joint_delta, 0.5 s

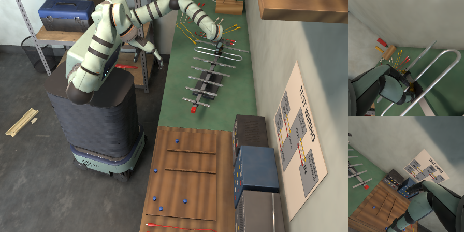R joints 140 80 -54 90 158 -151 107, 484 -266 453, 0 0 -100, 100 0 0, 81, tips 13 -10 103, 18 89 104, 3 90 105. L joints 127 61 -108 77 127 -121 166, 651 328 125, 0 1 -100, -5 -100 -1, 8, tips 12 -24 105, 13 -54 105, 5 -37 63. Torso joints 95. Base. Camera 836 -1037 1134, -20 62 -76, 95 31 -1

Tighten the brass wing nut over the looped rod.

R499500501500499500499500t500500500i500500500 L440611611648286646210499t500500499i500500500m500500500 B500500500
